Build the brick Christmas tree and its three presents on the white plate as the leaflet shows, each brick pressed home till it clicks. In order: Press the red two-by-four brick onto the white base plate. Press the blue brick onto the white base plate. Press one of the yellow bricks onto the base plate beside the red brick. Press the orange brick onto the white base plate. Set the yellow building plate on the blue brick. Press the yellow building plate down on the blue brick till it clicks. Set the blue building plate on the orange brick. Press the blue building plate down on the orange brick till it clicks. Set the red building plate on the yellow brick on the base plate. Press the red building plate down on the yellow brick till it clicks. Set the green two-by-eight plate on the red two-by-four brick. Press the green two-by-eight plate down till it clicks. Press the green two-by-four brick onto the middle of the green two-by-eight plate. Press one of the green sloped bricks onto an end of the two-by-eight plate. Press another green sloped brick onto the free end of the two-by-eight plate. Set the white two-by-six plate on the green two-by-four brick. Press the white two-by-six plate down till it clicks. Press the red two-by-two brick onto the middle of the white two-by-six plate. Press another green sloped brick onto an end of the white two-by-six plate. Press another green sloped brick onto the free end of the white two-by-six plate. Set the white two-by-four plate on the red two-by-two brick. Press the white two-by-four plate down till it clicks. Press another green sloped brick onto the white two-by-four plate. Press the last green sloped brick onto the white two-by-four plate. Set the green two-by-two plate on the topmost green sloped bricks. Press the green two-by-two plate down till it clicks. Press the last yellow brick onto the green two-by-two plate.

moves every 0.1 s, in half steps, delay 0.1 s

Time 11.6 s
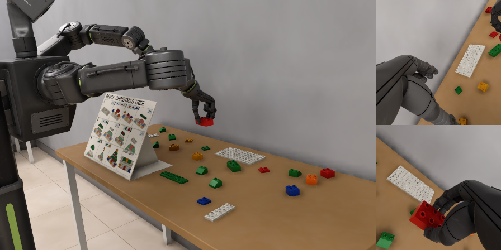C515 R509577553501600500585500553026t513519604i520557606m505557605r491536547l482535543e484522465 L473547599500600500402500480081t513510603i518411604m503410605r489410602l476412586e382495628

R497430501e501440503 L496432500e501442498
R497430501e501440503 L497430501e503442499
R497434501e501440503 L497434501e503442499
R497438501e501442503 L497440501e503444499
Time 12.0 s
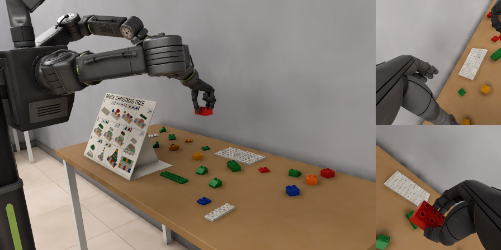C515 R509566553501600500585500553026t513519604i520557606m505557605r491536547l482535543e484513465 L473536599500600500402500480081t513510603i518411604m503410605r489410602l476412586e382486628

R498444499e501444503 L498446499e503446499
R496456498e501448503 L496458498e504452502
R496474498
hold
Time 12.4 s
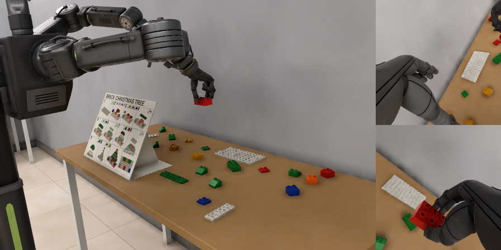C515 R509559553501600500585500553026t513519604i520557606m505557605r491536547l482535543e484505465 L473529599500600500402500480081t513510603i518411604m503410605r489410602l476412586e382478628

R497496501
hold
hold
hold
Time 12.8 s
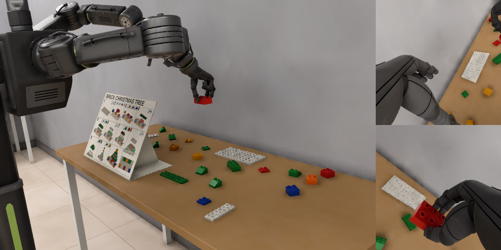C515 R509559553501600500585500553026t513519604i520557606m505557605r491536547l482535543e484504465 L473529599500600500402500480081t513510603i518411604m503410605r489410602l476412586e382478628

Rt501525492m500490497
B504499497
B512497490
B521495481
B531493473
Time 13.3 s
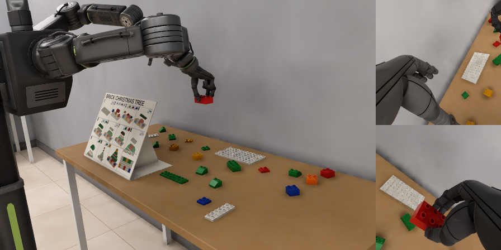C515 R511558551501600500586499551026t511519604i520557606m506558606r491536547l482535543e487504464 L476528598501600500402501481081t513510603i518411604m503410605r489410602l476412586e389478630

Rt503525492m499488495 B539490467
B545488461
B549487457
B552486455
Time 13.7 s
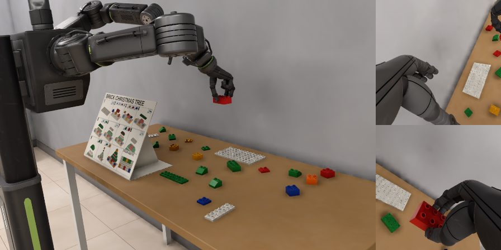C515 R530559544501600500591500542026t511519604i520557606m505558605r491536547l482535543e497504460 L500529594500600500400500492081t513510603i518411604m503410605r489410602l476412586e418478635

B553486454
B552486455
Rt504525492m500489496 B549487458
B543488463
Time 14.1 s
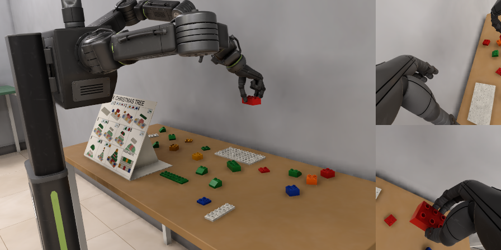C515 R553559532500600500595500530026t511519604i520557606m505558605r491536547l482535543e508504452 L529529585500600500400500505081t513510603i518411604m503410605r489410602l476412586e453477637

R494496499500500500500 B536491468
B528493475
B519496484
B509498493
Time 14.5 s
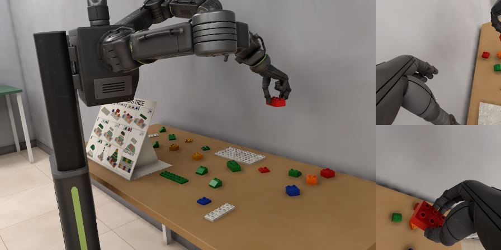C515 R566559522500600500598500521026t512519604i520557606m506558605r491536547l482535543e513504447 L548529577500600500401500514081t513510603i518411604m503410605r489410602l476412586e472477636

hold
hold
hold
hold
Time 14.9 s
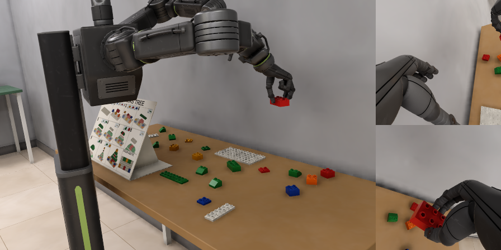C515 R566559521501600500598500521026t512519604i520557606m506558605r491536547l482535543e514504447 L548529577500600500401500514081t513510603i518411604m503410605r489410602l476412586e473477636

hold
L500500502
hold
Rt504525492i498484494m499489496
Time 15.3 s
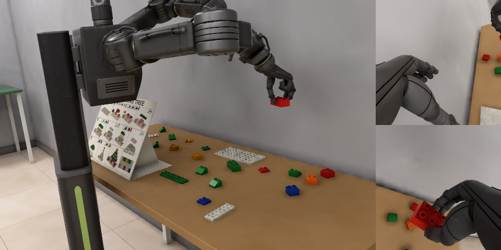C515 R567559521500600500598500521026t512519604i520557606m506558605r491536547l482535543e514504447 L549529577500600500401500514081t513510603i518411604m503410605r489410602l476412586e473478636

hold
hold
hold
R494504530500498500500 L481514523500506500500
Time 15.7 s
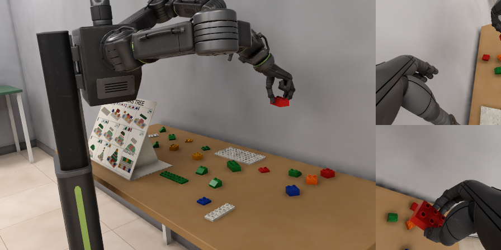C515 R567559521500600500598500521026t513519604i519557605m505557605r491536547l482535543e514504447 L549529577500600500401500514081t513510603i518411604m503410605r489410602l476412586e473478636

R489510559500496500500 L461530546500514500500
R480524599500490500500 L440554575500534500500
R475536629500486500500e565498596 L423574594500552500500e430564608
R470550645500480500500e568504614 L412588601500568500500e416578613
